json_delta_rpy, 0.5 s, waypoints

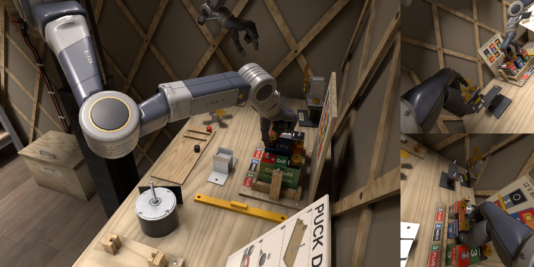R 520 -4 130, 1 -1 -100, 45 89 0, 17, tips 14 24 125, 15 68 125, 7 45 65, -10 42 58, -22 41 52. L 364 346 260, 48 -21 -85, -78 35 -52, 31, tips 15 -15 125, 15 -78 125, 6 -43 74, -10 -41 66, -22 -39 59. Base. Camera 579 -625 574, -34 75 -57, 92 38 -5

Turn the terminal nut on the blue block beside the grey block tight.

{"right": {"position": {"x": 0.7, "y": 0.6, "z": 0.7}, "rotation": {"roll": 0.3, "pitch": 0.4, "yaw": 52.3}, "grip": 0.15, "thumb": {"thumb_x": 0.1, "thumb_y": -0.2, "thumb_z": 0.0}, "index": {"index_x": 1.0, "index_y": -5.6, "index_z": -2.1}, "middle": {"middle_x": 0.0, "middle_y": 0.0, "middle_z": 0.1}, "ring": {"ring_x": -0.1, "ring_y": 0.0, "ring_z": -0.5}, "little": {"little_x": 0.3, "little_y": -0.1, "little_z": -0.3}}, "left": {"position": {"x": -0.3, "y": 0.1, "z": 0.1}, "thumb": {"thumb_x": 0.0, "thumb_y": 0.5, "thumb_z": 0.0}, "index": {"index_x": 0.0, "index_y": 0.2, "index_z": 0.0}, "middle": {"middle_x": 0.0, "middle_y": -0.5, "middle_z": -0.6}, "ring": {"ring_x": 0.0, "ring_y": -0.1, "ring_z": -0.7}, "little": {"little_x": 0.3, "little_y": -0.1, "little_z": -0.8}}, "base": {"forward": 0.1, "left": 0.1, "turn_left": 0.0}}
